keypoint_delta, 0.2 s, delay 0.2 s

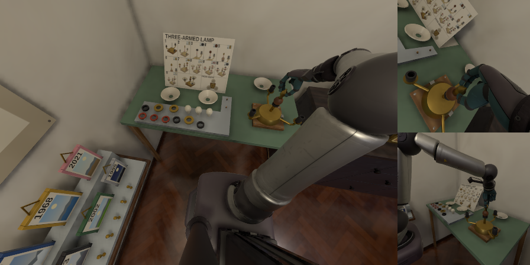R 406 445 478, 0 100 0, -30 0 95, 21, tips 15 30 123, 23 66 125, 6 65 124, -10 40 65, -21 39 59. Base. Camera 1427, 0 87 50, 100 0 0

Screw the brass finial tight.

R499506500495499518506499481t505539480i498480493m499481492r500500495l500500497 B500500500
